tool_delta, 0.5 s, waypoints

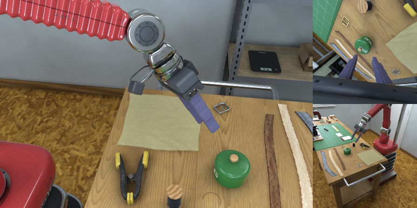R 116 511 495, 53 84 -10, -39 35 85, 48. Camera 682, -1 67 74, 100 1 0

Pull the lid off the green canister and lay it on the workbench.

R474447583485507560495
